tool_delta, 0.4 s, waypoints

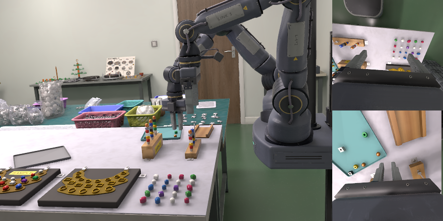R 18 382 1447, 1 100 0, 87 -1 -50, 19. L 65 218 1069, 0 100 0, -20 0 -98, 110. Base. Camera 1297, -2 21 98, 100 8 0

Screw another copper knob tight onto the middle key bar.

R523473518500501480500 L500500500500500500500 B500500500
